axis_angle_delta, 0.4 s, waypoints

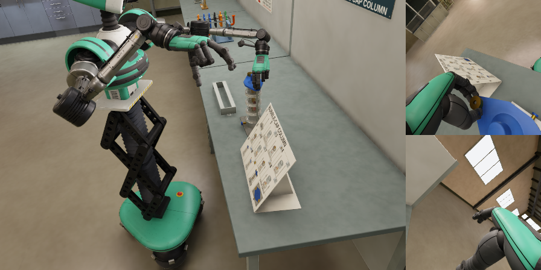R 553 -406 1398, 47 -25 -85, 86 -8 50, 96, tips 15 -10 123, 24 103 125, 6 103 125, -10 40 66, -22 39 59. L 592 162 1077, 1 0 -100, 0 100 0, 19, tips 16 -29 124, 22 -65 126, 5 -62 125, -10 -43 56, -22 -42 51. Base. Camera 765 -1127 1740, -28 76 -58, 96 27 -11

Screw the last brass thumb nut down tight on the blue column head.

right position: -0.1 0.1 0.1; thumb: 0.0 0.0 0.0; index: 0.0 0.0 0.0; middle: 0.0 0.0 0.0; ring: 0.0 0.0 0.0; little: 0.0 0.0 0.0
left position: -0.1 0.1 0.1; rotation: 0.00 0.00 -1.00 11.8; gripper: 0.4; thumb: 0.0 -3.1 -1.4; index: -0.1 2.1 -0.8; middle: 0.1 1.6 -0.8; ring: 0.0 0.0 0.0; little: 0.1 0.1 0.1
base: 0.0 0.0 0.0
